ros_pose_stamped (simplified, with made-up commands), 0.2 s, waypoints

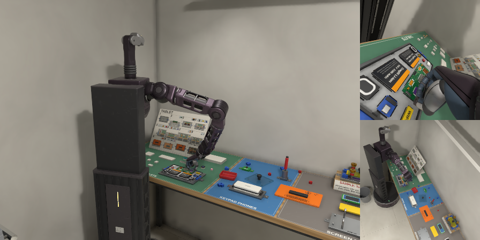R 185 -308 8, 0 0 -100, 34 94 0, 0, tips 14 33 89, 17 41 90, 5 37 54, -8 34 49, -18 34 44. Base. Camera -1351 -612 754, 94 23 -27, 24 -97 1
pose: {position: {x: 0.1850, y: -0.3079, z: 0.0077}, orientation: {x: -0.171, y: -0.985, z: 0.002, w: 0.000}}
gripper: {position: 0.0000}
thumb: {thumb_x: 0.0143, thumb_y: 0.0329, thumb_z: 0.0888}
index: {index_x: 0.0167, index_y: 0.0415, index_z: 0.0895}
middle: {middle_x: 0.0053, middle_y: 0.0366, middle_z: 0.0542}
ring: {ring_x: -0.0082, ring_y: 0.0342, ring_z: 0.0488}
little: {little_x: -0.0180, little_y: 0.0338, little_z: 0.0442}
base: {forward: 0.0000, left: 0.0000, turn_left: 0.000}

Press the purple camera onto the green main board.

pose: {position: {x: 0.1852, y: -0.3085, z: 0.0203}, orientation: {x: -0.171, y: -0.985, z: 0.001, w: -0.002}}
gripper: {position: 0.0003}
thumb: {thumb_x: 0.0153, thumb_y: 0.0339, thumb_z: 0.0888}
index: {index_x: 0.0167, index_y: 0.0445, index_z: 0.0905}
middle: {middle_x: 0.0053, middle_y: 0.0366, middle_z: 0.0582}
ring: {ring_x: -0.0082, ring_y: 0.0342, ring_z: 0.0518}
little: {little_x: -0.0181, little_y: 0.0328, little_z: 0.0472}
